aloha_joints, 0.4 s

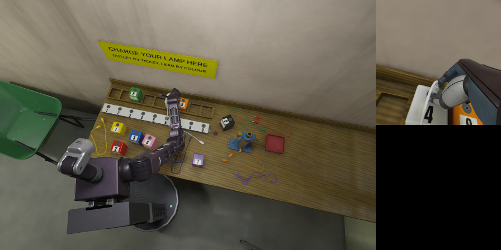R joints 30 31 -10 75 27 -58 43, 616 -323 130, 24 32 -92, 82 -57 2, 3, tips 13 29 104, 13 51 106, 6 37 55, -9 35 48, -18 35 44. Torso joints 815. Base. Camera -120 -359 1387, 37 -4 -93, -13 -99 -1
[0.515, 0.543, -0.166, 1.306, 0.466, -1.013, 0.758, 0.04, 0.013, 0.029, 0.104, 0.013, 0.051, 0.106, 0.006, 0.037, 0.055, -0.009, 0.035, 0.048, -0.018, 0.035, 0.044, 0.815, 0.000, 0.000, 0.000]

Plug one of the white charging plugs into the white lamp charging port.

[0.486, 0.530, -0.166, 1.302, 0.435, -0.960, 0.764, 0.00, 0.016, 0.048, 0.097, 0.017, 0.029, 0.096, 0.006, 0.038, 0.053, -0.009, 0.037, 0.048, -0.018, 0.035, 0.043, 0.815, 0.000, 0.000, 0.000]
